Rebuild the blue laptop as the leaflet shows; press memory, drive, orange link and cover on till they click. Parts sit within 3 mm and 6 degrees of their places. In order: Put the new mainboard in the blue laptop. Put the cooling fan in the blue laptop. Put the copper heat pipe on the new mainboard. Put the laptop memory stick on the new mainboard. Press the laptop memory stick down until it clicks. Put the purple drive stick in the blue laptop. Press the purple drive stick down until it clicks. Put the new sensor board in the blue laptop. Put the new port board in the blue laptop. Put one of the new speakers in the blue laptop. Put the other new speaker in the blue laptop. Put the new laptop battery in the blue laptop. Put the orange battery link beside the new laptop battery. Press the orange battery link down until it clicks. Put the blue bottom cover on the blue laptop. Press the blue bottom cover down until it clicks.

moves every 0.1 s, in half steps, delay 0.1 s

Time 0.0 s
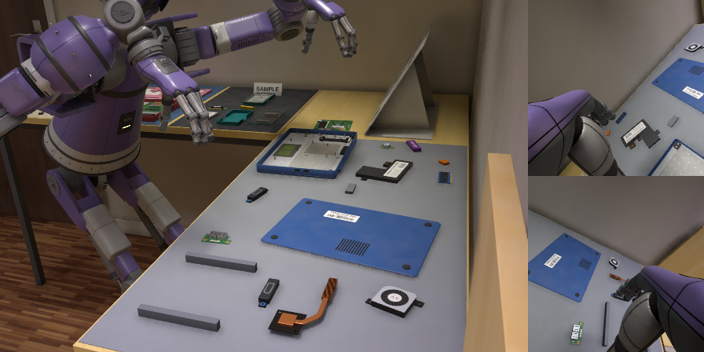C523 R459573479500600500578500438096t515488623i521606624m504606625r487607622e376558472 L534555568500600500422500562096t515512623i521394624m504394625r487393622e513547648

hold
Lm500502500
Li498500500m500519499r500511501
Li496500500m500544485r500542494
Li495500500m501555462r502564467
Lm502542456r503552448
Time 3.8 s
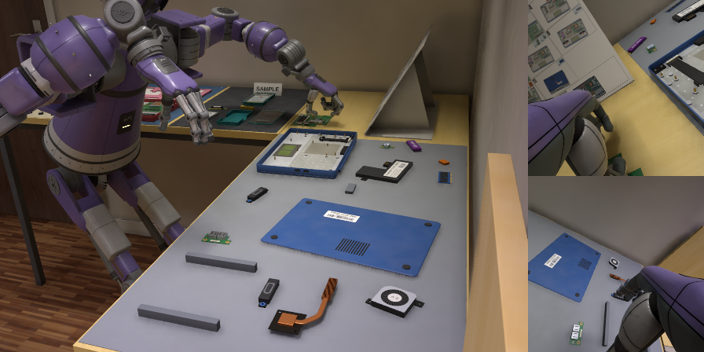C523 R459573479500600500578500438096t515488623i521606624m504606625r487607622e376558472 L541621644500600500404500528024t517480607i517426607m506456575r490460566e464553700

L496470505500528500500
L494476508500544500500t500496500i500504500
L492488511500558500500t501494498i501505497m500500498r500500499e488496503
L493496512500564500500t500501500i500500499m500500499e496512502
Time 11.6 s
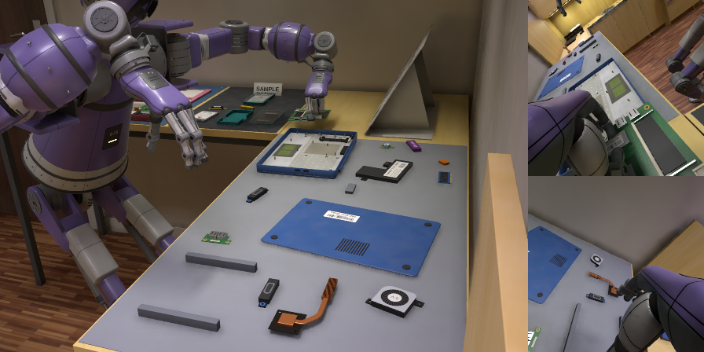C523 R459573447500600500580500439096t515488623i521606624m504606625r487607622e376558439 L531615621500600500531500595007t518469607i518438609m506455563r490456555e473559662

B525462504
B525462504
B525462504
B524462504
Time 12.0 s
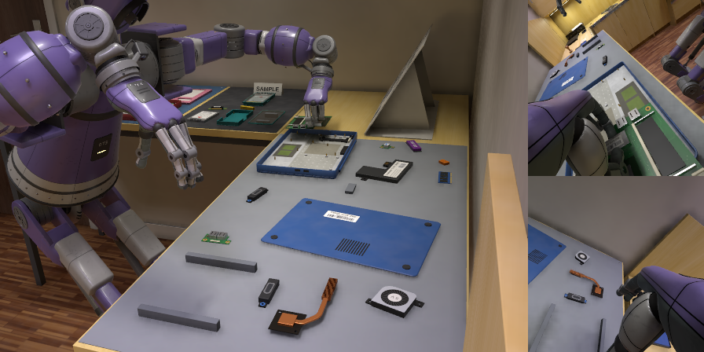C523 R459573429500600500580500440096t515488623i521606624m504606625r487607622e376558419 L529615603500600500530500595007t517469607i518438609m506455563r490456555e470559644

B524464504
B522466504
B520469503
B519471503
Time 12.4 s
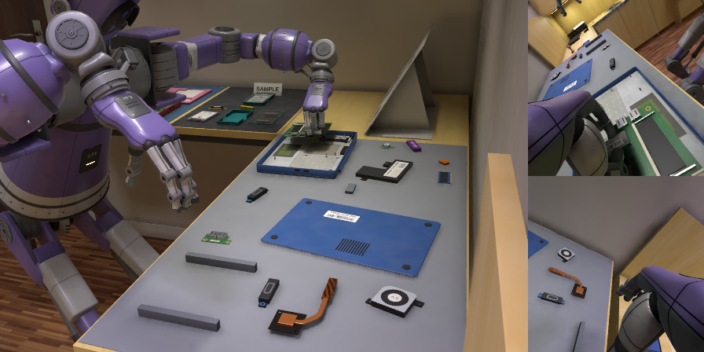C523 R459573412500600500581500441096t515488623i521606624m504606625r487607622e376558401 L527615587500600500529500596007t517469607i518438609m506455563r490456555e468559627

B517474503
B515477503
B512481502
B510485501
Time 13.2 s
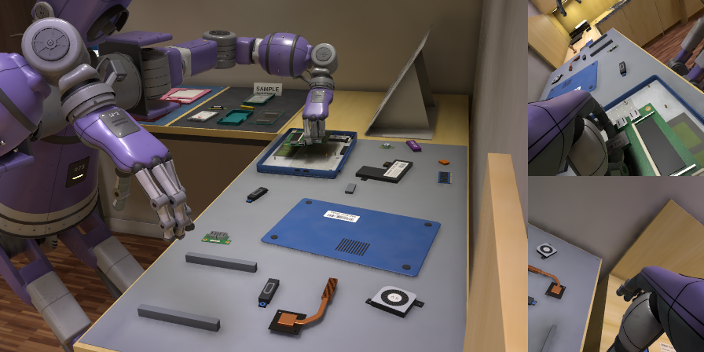C523 R460573397500600500582500442096t515488623i521606624m504606625r487607622e377558385 L526615573500600500528500596007t517469607i518438609m506455563r490456555e467559612

hold
hold
L499498494
L503498472502504501500
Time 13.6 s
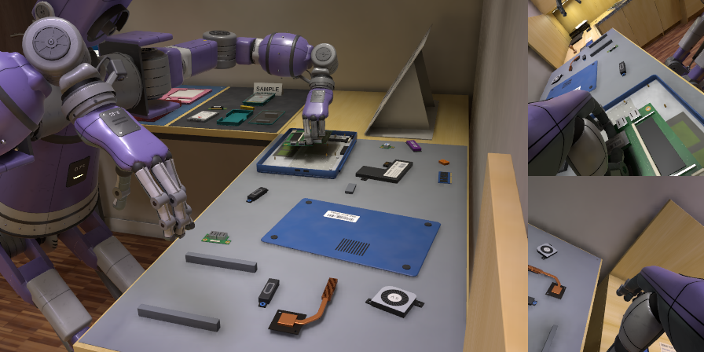C523 R460573397500600500582500442096t515488623i521606624m504606625r487607622e377558385 L526615573500600500528500596007t517469607i518438609m506455563r490456555e467559612

L507500443503510502500
L510504416503514502500
L510512406503516502500
L506524425503512502500
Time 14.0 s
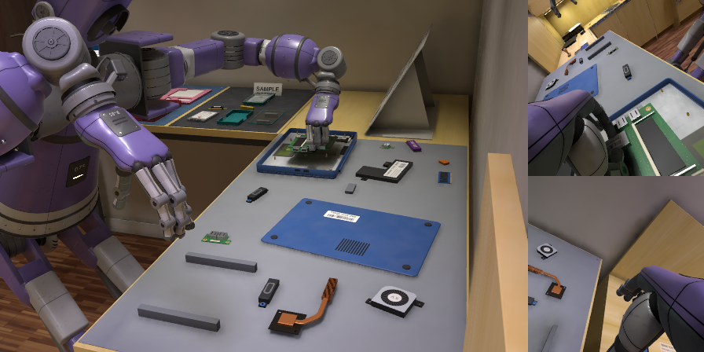C523 R460573397500600500582500442096t515488623i521606624m504606625r487607622e377558385 L528616557498600503537498593007t517469607i518438609m506455563r490456555e476559607

L503532455502506501500
L501522481
L501508496
hold
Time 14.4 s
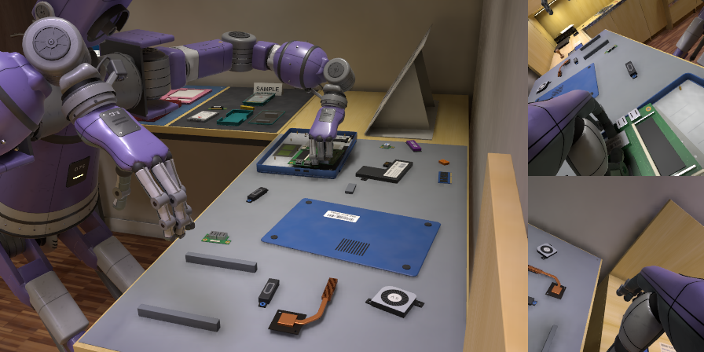C523 R460573397500600500582500442096t515488623i521606624m504606625r487607622e377558385 L528621551498600504540498592007t517469607i518438609m506455563r490456555e479560604

hold
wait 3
L502498501
hold
hold
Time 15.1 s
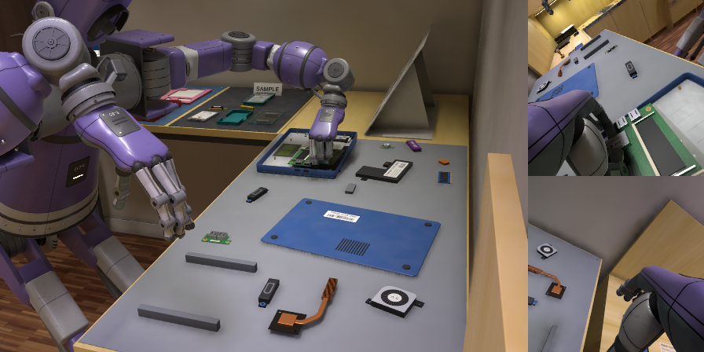C523 R460573397500600500582500442096t515488623i521606624m504606625r487607622e377558385 L528621551498600504539498592007t517469607i518438609m506455563r490456555e479560604

hold
L499502502500496500500
L498506503498488503500
L498508503496486505500
L499508502
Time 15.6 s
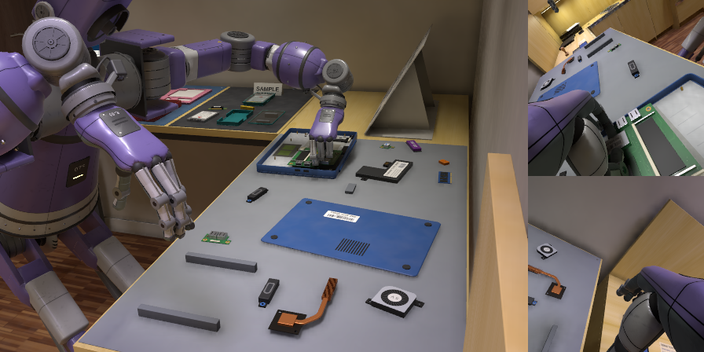C523 R460573397500600500582500442096t515488623i521606624m504606625r487607622e377558385 L528622552496600502533500594007t517469607i518438609m506455563r490456555e478559605

L498508499
L498508499
L500506500
L500506500
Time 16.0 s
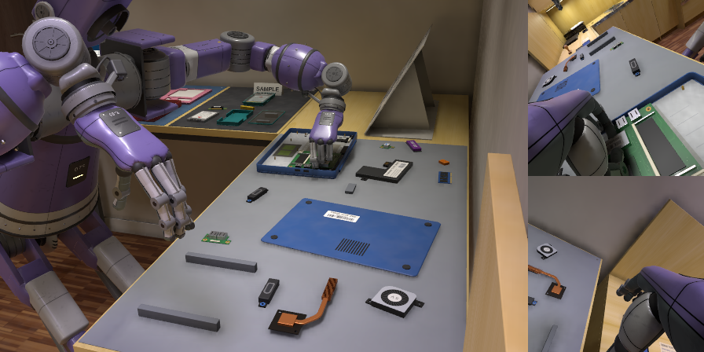C523 R460573397500600500582500442096t515488623i521606624m504606625r487607622e377558385 L528624552496600502533500595007t517469607i518438609m506455563r490456555e478560605

L500506500
L500504500
L500504500
L500504500
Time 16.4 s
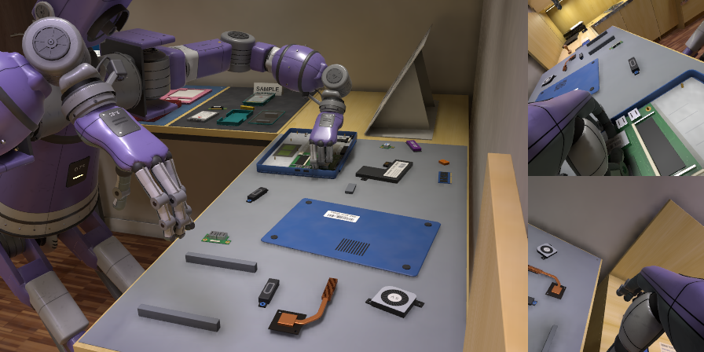C523 R460573397500600500582500442096t515488623i521606624m504606625r487607622e377558385 L528625552496600501533500594007t517469607i518439609m506455563r490456555e478560605

L500500500
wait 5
Lt501478486i505523484
Lt500489494i502512494
L500502500t500501500i500501500
Li500499500
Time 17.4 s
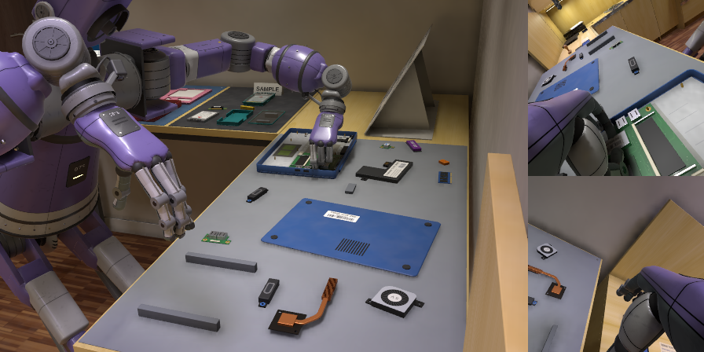C523 R460573397500600500582500442096t515488623i521606624m504606625r487607622e377558385 L528625552496600501533500594007t517469607i518438609m506455563r490456555e478560605

L500500500t500502500i500498500
L500498500t500502500i500497500
L500492500t500504500i500496500
L500480500t500504499i499493499m500501504r500502504
L500470500t500502499m500502507r500503506
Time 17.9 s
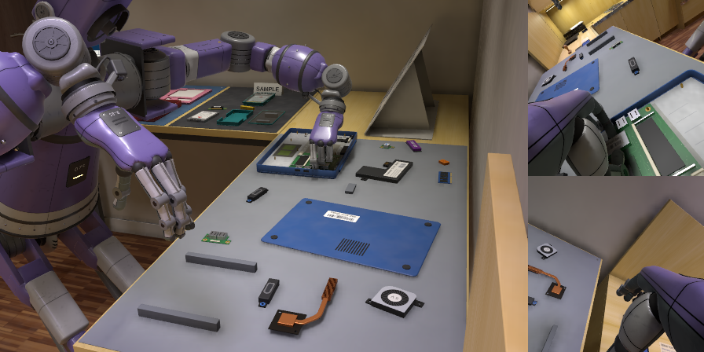C523 R460573397500600500582500442096t515488623i521606624m504606625r487607622e377558385 L528624552495600502533500595012t517473607i518435609m506455563r490456555e478559605

L500464500i500498499m500502508r500502507
L500464500i500501500m500500506r500501506
L500476500m500499504r500501505
L500490500i500501500
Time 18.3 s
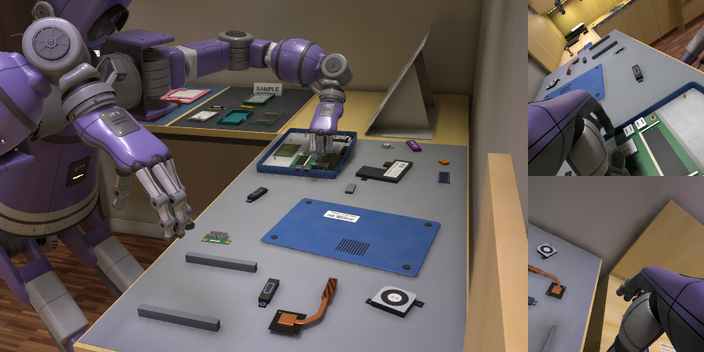C523 R460573397500600500582500442096t515488623i521606624m504606625r487607622e377558385 L528616552496600502533500594014t517474606i517432608m506457572r490459564e477559606

Lm500500502
Lm500500501
hold
Lt500502504i500496505m500500504
Lt501512514i500484515m499495523
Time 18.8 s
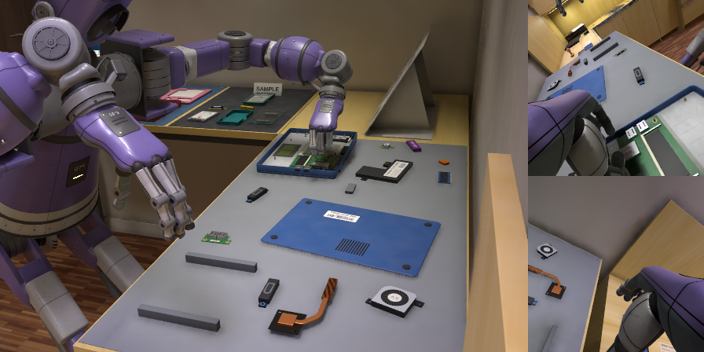C523 R460573397500600500582500442096t515488623i521606624m504606625r487607622e377558385 L528616552496600502533500594015t517474607i517432609m506457575r490460566e477559606

Lt500526518i501471517m498472544
Lt500533512i503468509m499448544
Lt499526504i505482502m499444527
Lt498513499i506491499m502462508
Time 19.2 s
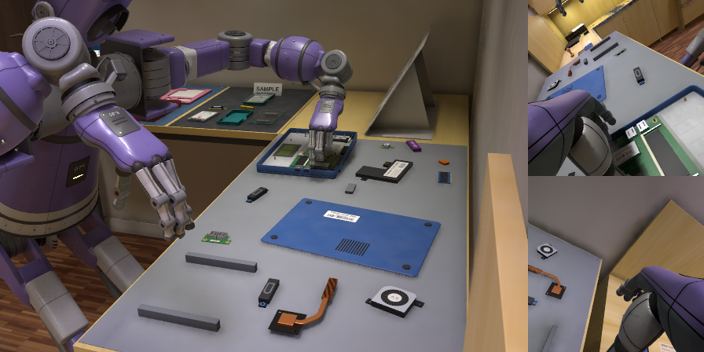C523 R460573397500600500582500442096t515488623i521606624m504606625r487607622e377558385 L528616552496600502533500594088t517507624i520397625m504411625r490460566e477559606

Lt498506498m502483500
Lt498502499
hold
L501500496t499493501i500505501m500502500
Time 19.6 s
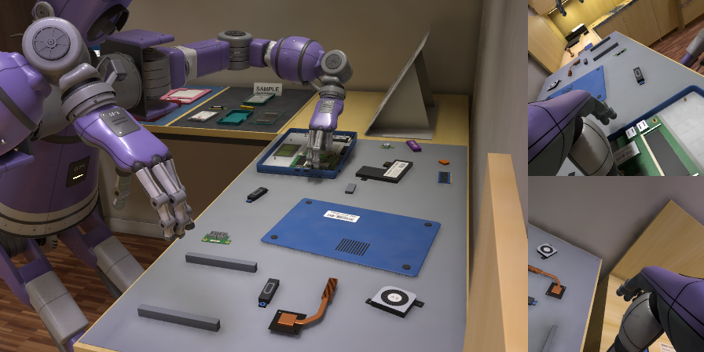C523 R460573397500600500582500442096t515488623i521606624m504606625r487607622e377558385 L528616552496600502533500594096t515512623i524394624m506394625r490460566e477559606

L503496470500492500500t500487501i500511501m500508500
L506490438500482500500t500484501i500514501m500512500
L510486406501476498500t500487500i500512500m500512500
L514484383500470497500t500493500i500504500m500512500
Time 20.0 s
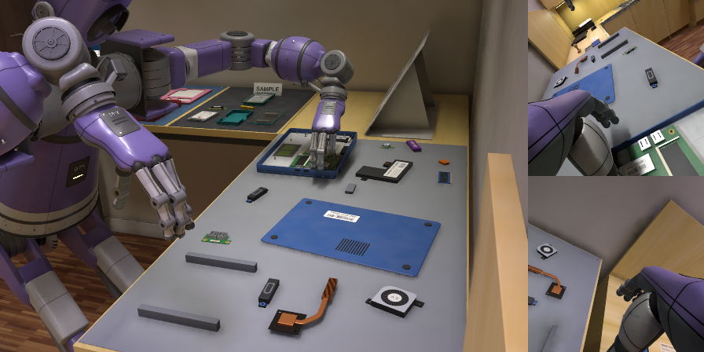C523 R460572397500600500582500442096t515488623i521606624m504606625r487607622e377558385 L529614539496600502522499598074t515496624i524409626m506406625r490460566e481559603

L513486378498466499500i500504500m500505500
L513486371498466499500i500503500m500505500
L513488371498466499500t500494500m500501500
L513490371500466497500t500499500i500501500m500502500e552496439
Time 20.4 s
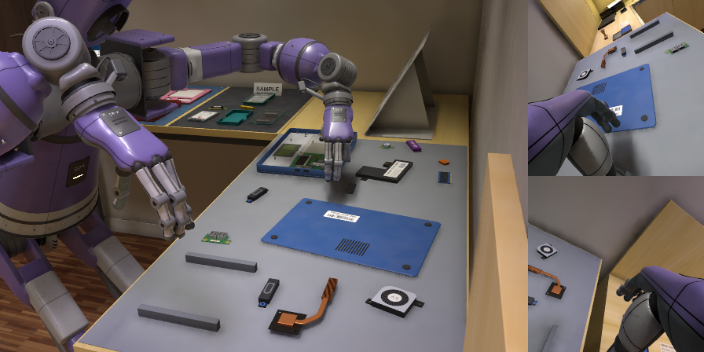C523 R460573397500600500582500442096t515488623i521606624m504606625r487607622e377558385 L532611513496600501498499600064t515492624i524413626m506413625r490460566e490560594

L513492371498466496500i500501500
L515494375498466496500
L515498372498466499500
L514498369500464497500t500501500
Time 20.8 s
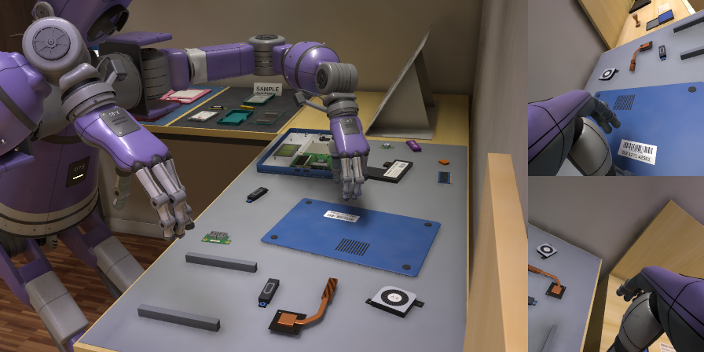C523 R460572397500600500582500442096t515488623i521606624m504606625r487607622e377558385 L535610486497600500473500596063t515492624i524414626m506413625r490460566e502559577

L514500369500464497500e541488391
L513502371500466497500e533488385
L515506375500466497500e524496376
L515508375501466496500e513498371
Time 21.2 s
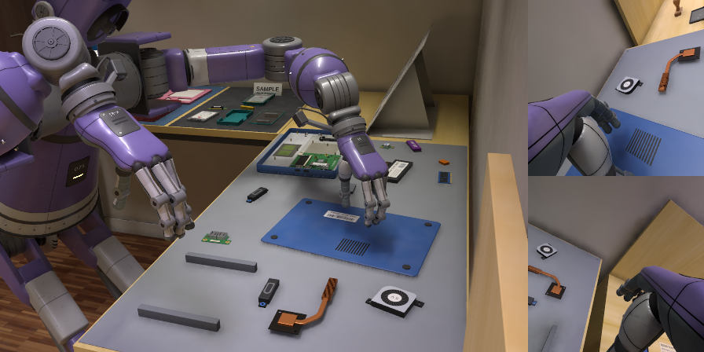C523 R460573397500600500582500442096t515488623i521606624m504606625r487607622e377558385 L538611458497600499450500586064t515492624i524414626m506413625r490460566e509557552

L516510373501466496500e501498364
L515512372500466497500e488504357
L515516375500466497500e472508355
L514518376501466496500
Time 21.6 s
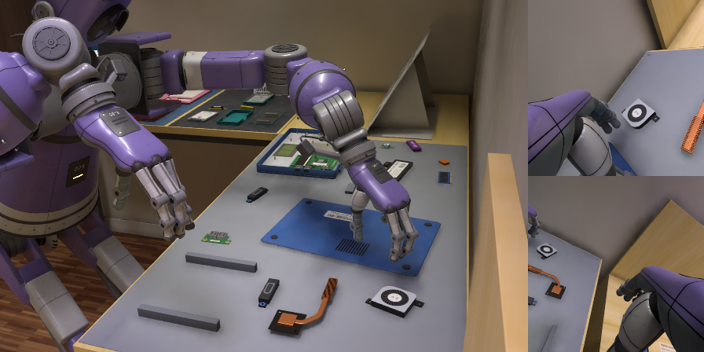C523 R460573397500600500582500442096t515488623i521606624m504606625r487607622e377558385 L542613431498600499430500572064t515492624i524414626m506413625r490460566e507558522

L512520407501474496500
L505528442500482497500
L507518473500490497500
L504508491
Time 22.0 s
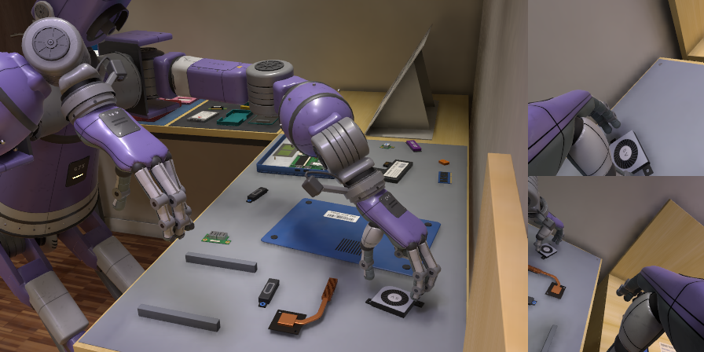C523 R460573397500600500582500442096t515488623i521606624m504606625r487607622e377558385 L543618416500600499421500561064t515492624i524414626m506413625r490460566e499562503

hold
hold
L502524504
L501542506
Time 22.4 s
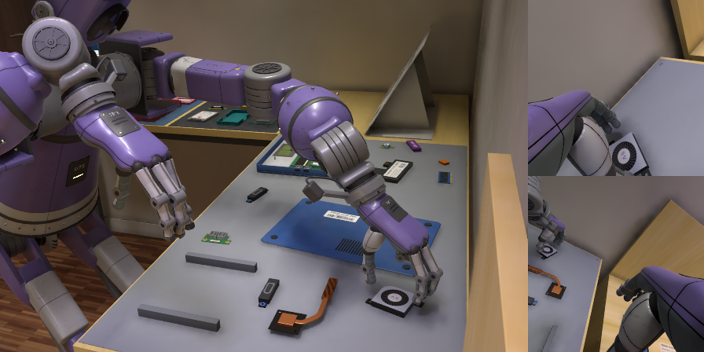C523 R460572397500600500582500442096t515488623i521606624m504606625r487607622e377558385 L543619416500600499421501561064t515492624i524414626m506413625r490460566e499563502

L501534506
hold
hold
Lt500496500i500502500m500503500
Lt500494500i500504500m500505500
